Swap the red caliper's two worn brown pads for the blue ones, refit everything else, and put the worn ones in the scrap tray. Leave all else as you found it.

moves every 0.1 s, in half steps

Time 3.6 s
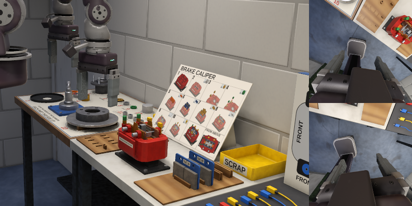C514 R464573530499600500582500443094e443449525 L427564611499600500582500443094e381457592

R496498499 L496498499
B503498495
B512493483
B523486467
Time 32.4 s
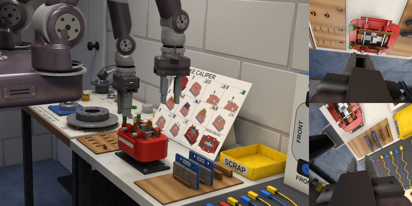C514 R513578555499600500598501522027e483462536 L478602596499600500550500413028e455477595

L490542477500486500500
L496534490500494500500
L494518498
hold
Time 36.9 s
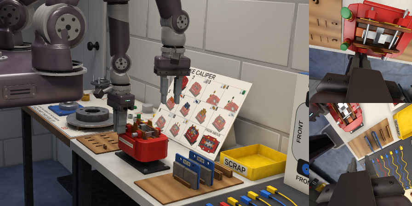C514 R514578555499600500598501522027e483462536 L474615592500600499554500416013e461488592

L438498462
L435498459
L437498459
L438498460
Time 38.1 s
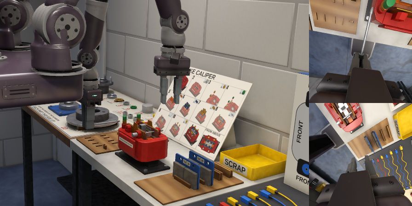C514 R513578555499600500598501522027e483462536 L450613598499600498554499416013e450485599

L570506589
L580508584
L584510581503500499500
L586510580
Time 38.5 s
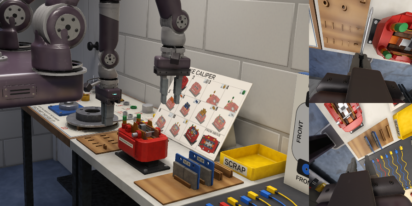C514 R514578555499600500598501522027e483462536 L465615615499600500554500416013e455488612

L584512579
L576522574
L567536564
L551550549
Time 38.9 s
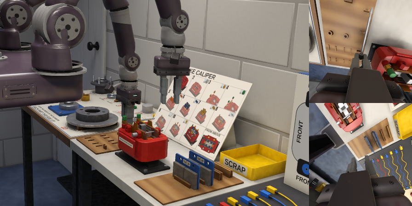C514 R513578555499600500598501522027e483462536 L481621630499600499554500416013e458498620

L536560534
L519556518
L508542507
L502524501
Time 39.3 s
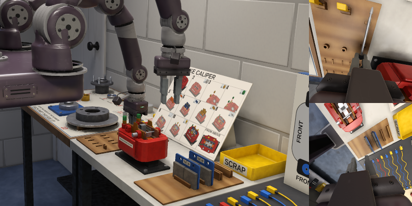C514 R514578555499600500598501522027e483462536 L487632635499600500554500416013e461510623

hold
hold
hold
hold
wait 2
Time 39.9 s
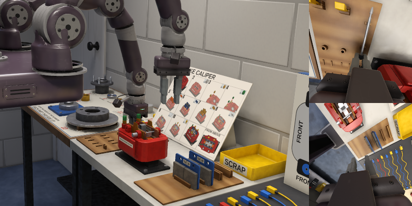C514 R513578555499600500598501522027e483462536 L487633635500600500554500416013e461511623

L499508497
L500518496500502500500
L500522496
L500518500
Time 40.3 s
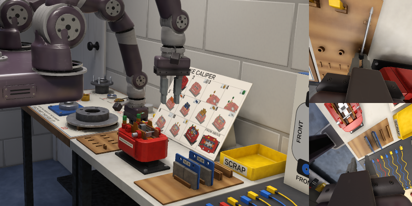C514 R514578555499600500598501522027e483462536 L487637635499600500553500416013e462515623

L498510499
hold
hold
hold
L498498499500500500516
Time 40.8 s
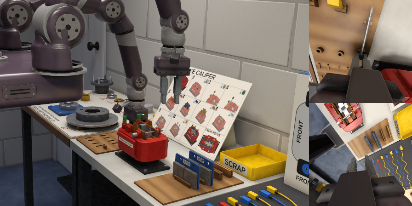C514 R513578555499600500598501522027e483462536 L487638635499600500554500416013e462516623

hold
hold
hold
L498496499
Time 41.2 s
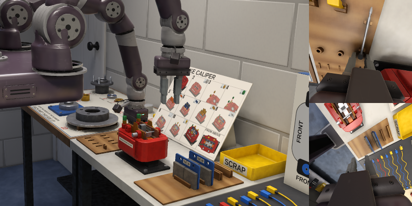C514 R513578555499600500598501522027e483462536 L487638635499600500554500416029e462516623

L498480499
L498460499
L494438493
L488424487
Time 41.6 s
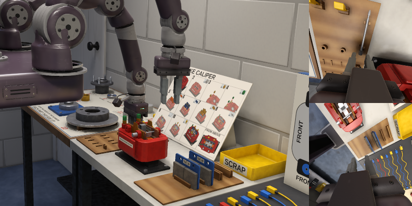C514 R514578555499600500598501522027e483462536 L487631634500600500554500416029e461509622

L481416477
L471414469
L462414455
L459416442
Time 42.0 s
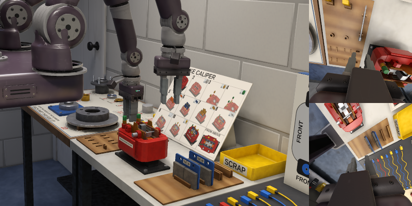C514 R513578555499600500598501522027e483462536 L481613628500600500554500416029e456490617

L463428425
L474440410
L494462398
L511484392
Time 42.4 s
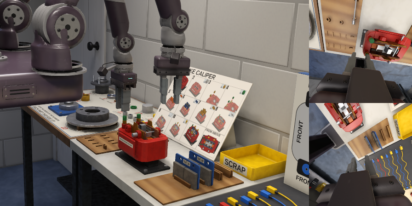C514 R513578555499600500598501522027e483462536 L477600610500600501554501416029e452478604

L526504392
L534516395
L534524404
L531528418
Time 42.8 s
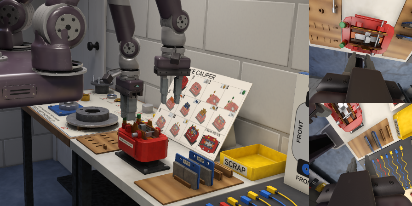C514 R514578555499600500598501522027e483462536 L483603589499600501554501416029e456481589

L521528442
L512526464
L505516483
hold
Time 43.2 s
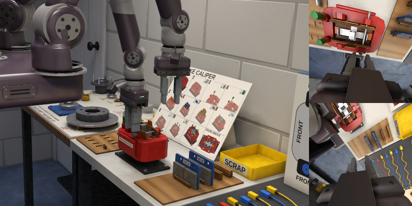C514 R514578555499600500598501522027e483462536 L486608580499600501554501416029e459486583

L498500499
hold
hold
hold
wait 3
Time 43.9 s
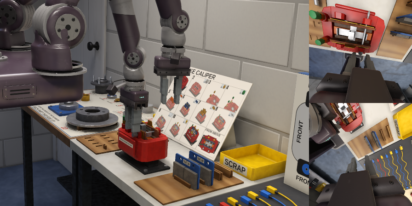C514 R514578555499600500598501522027e483462536 L487609580499600500554500416029e459487583

hold
L497510501
Re498500499 L497524501e518518499
L497530501
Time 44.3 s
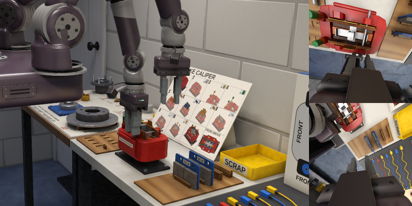C514 R513578555499600500598501522027e483462536 L487612580499600500554501416029e461488583

L497526501
L496514500
hold
hold
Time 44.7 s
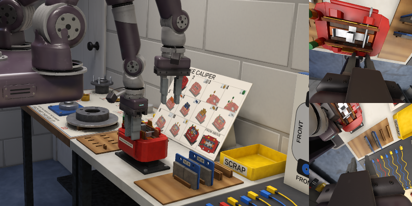C514 R514578555499600500598501522027e483462536 L486615580499600500554500416029e462491583

L498500499
hold
L497498501500500500472
L497498501
hold
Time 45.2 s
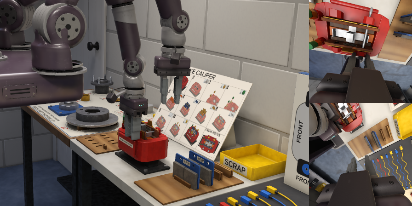C514 R514578555499600500598501522027e483462536 L486615580499600500554501416029e462491583

hold
hold
hold
L496498499
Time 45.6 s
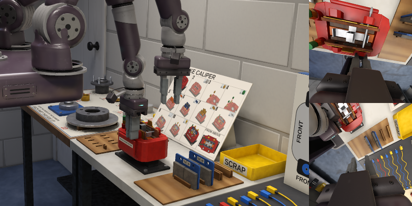C514 R514578555499600500598501522027e483462536 L486615580499600500554501416013e462492583

L482498491
L465498479
L448498468
L440498463
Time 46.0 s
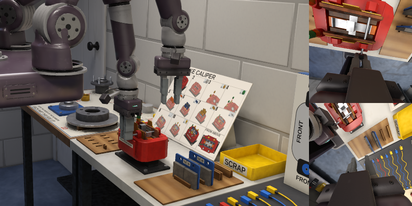C514 R514578555499600500598501522027e483462536 L480615577499600500554501416013e461490580

L435498459
L435498459
L436498461
L437498464
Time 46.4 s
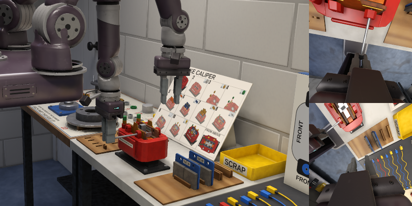C514 R514578555499600500598501522027e483462536 L467615568500600500554500416013e457488571

L437496479
L439494501
L438490537
L438488568
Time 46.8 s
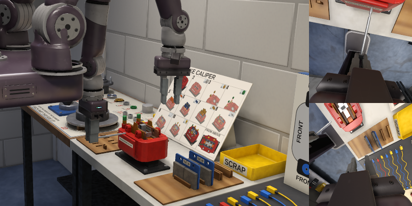C514 R514578555499600500598501522027e483462536 L454614568500600500554500416013e453486569

L446492592
L456500603
L476516607
L498530607
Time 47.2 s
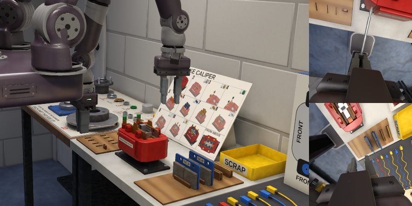C514 R513578555499600500598501522027e483462536 L446614589499600499554499416013e455487589

L520544601
L532552593
L536554581
L532552569
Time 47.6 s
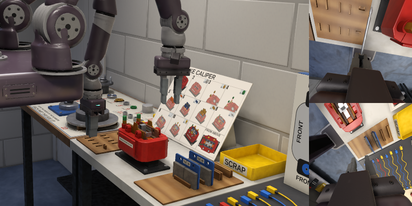C514 R514578555499600500598501522027e483462535 L451625608499600499554500416013e457497610

L524546548
L515536528
L508520512
hold
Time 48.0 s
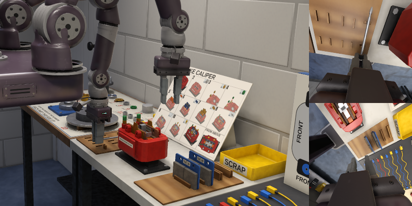C514 R513578555499600500598501522027e483462535 L455633615499600500554500416013e458505616

hold
hold
hold
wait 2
L498510499
